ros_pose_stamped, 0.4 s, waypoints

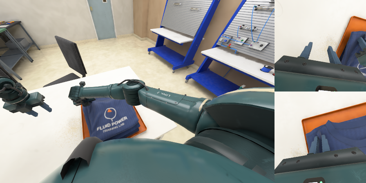R 599 104 67, 47 1 -88, 0 -100 -1, 12. L 550 310 156, 9 1 -100, 2 -100 0, 52. Base. Camera 102 -35 581, 62 -30 -72, -43 -90 0
right_pose: {position: {x: 0.5989, y: 0.1041, z: 0.0667}, orientation: {x: -0.970, y: -0.001, z: -0.243, w: 0.005}}
right_gripper: {position: 0.0117}
left_pose: {position: {x: 0.5502, y: 0.3101, z: 0.1555}, orientation: {x: -0.999, y: -0.008, z: -0.046, w: 0.002}}
left_gripper: {position: 0.0517}
base: {forward: 0.0000, left: 0.0000, turn_left: 0.000}

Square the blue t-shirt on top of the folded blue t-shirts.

right_pose: {position: {x: 0.5998, y: 0.1014, z: 0.0657}, orientation: {x: -0.971, y: -0.001, z: -0.239, w: 0.005}}
right_gripper: {position: 0.0057}
left_pose: {position: {x: 0.5498, y: 0.3103, z: 0.1557}, orientation: {x: -0.999, y: -0.005, z: -0.048, w: 0.001}}
base: {forward: -0.0003, left: 0.0000, turn_left: 0.000}
